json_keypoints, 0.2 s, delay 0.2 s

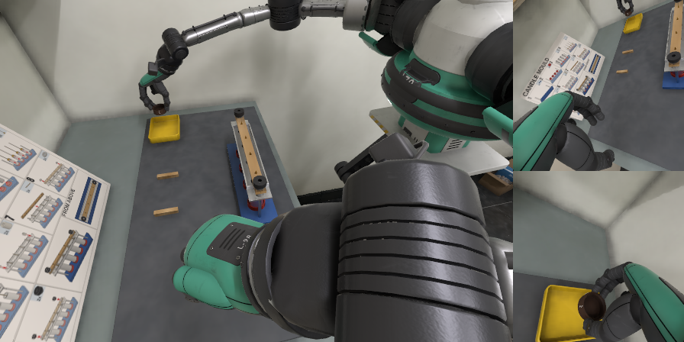R 690 -361 113, -1 -1 -100, 90 -44 0, 38, tips 16 19 125, 24 73 125, 6 72 126, -10 41 61, -21 40 55. L 519 312 263, 0 0 -100, -69 72 0, 46, tips 15 -16 124, 24 -77 125, 6 -77 125, -10 -40 66, -21 -39 59. Base. Camera 523 426 551, -14 -69 -71, -98 20 0
{"right": {"points": [691.2, -359.8, 233.2, 664.2, -348.0, 113.3, 716.3, -373.5, 113.1], "thumb": [15.6, 19.5, 124.6], "index": [23.6, 72.8, 125.5], "middle": [6.3, 72.1, 125.7], "ring": [-9.9, 41.0, 61.0], "little": [-21.4, 39.6, 55.4]}, "left": {"points": [519.5, 311.5, 382.6, 496.4, 335.7, 262.7, 542.0, 287.9, 262.4], "thumb": [15.0, -16.2, 124.3], "index": [24.0, -77.3, 125.4], "middle": [6.0, -77.3, 125.4], "ring": [-9.8, -40.2, 66.2], "little": [-21.5, -38.7, 59.3]}, "base": [0.0, 0.0, 0.000]}

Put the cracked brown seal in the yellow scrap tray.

{"right": {"points": [694.1, -346.4, 183.9, 673.8, -337.8, 64.0, 712.7, -356.9, 63.9], "thumb": [15.9, 24.1, 124.1], "index": [23.8, 70.8, 125.4], "middle": [6.2, 69.5, 124.4], "ring": [-10.0, 41.1, 60.8], "little": [-20.8, 39.5, 55.8]}, "left": {"points": [519.4, 311.7, 382.5, 496.3, 335.8, 262.7, 541.8, 288.2, 262.4], "thumb": [15.1, -16.2, 124.3], "index": [23.9, -77.2, 125.3], "middle": [6.0, -76.7, 125.5], "little": [-21.2, -38.7, 59.1]}, "base": [0.1, 0.0, 0.000]}
